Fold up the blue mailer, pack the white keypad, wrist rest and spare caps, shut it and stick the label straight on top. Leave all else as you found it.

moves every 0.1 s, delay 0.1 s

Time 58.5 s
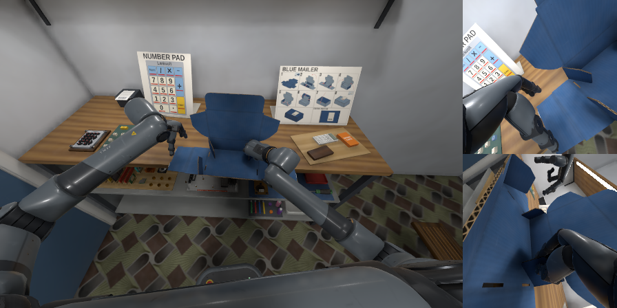C549 R519634364505583555418472550000t513539621i524552625m506551625r486543556e592612259 L441617364498600490484490402096t517513622i529398625m506394625r487460566e389585272 E494549

hold
hold
hold
hold
hold
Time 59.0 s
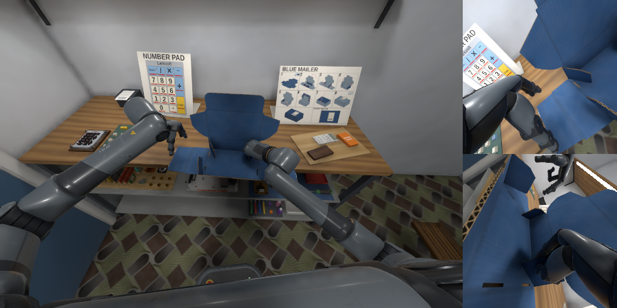C550 R519634364505583555418472550000t513539621i524552625m506551625r486543556e592612259 L441617364498599490484490402096t517513622i529398625m506393625r487460566e388584272 E494549

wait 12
L497504493504508502500
L494506483508517503500
L491507476511523504500
L490508475512526504500
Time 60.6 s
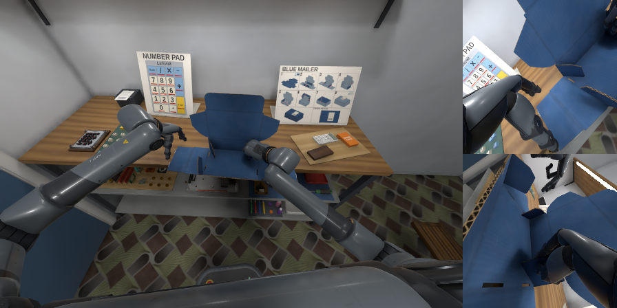C550 R519634364505583555418472550000t513539621i524552625m506551625r486543556e592612259 L440618359494600499468497405096t517513622i529398625m506393625r487460566e385584266 E494549

L489508477512527504500
L489508480513528505500e480478463
L488508483513528505500e482471468
L487508486513528504500
